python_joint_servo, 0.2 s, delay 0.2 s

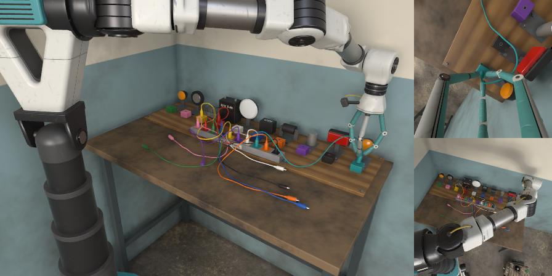R joints 79 81 -112 50 110 -65 -7, 322 -850 83, 0 0 -100, 88 -47 0, 17, tips 0 -15 199, 13 7 199, -13 7 199. Torso joints 461. Base. Camera -655 -488 608, 88 13 -46, 14 -99 -1
arm.servo_j([1.386, 1.408, -1.946, 0.873, 1.927, -1.127, -0.121])
arm.gripper.move(0.017)
arm.move_thumb(0.000, -0.015, 0.199)
arm.move_index(0.013, 0.007, 0.199)
arm.move_middle(-0.013, 0.007, 0.199)
torso.move(0.461)
base.move(0.000, 0.000, 0.000)

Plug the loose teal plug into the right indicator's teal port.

arm.servo_j([1.391, 1.420, -1.944, 0.890, 1.917, -1.128, -0.115])
arm.move_thumb(0.000, -0.016, 0.199)
arm.move_index(0.012, 0.008, 0.199)
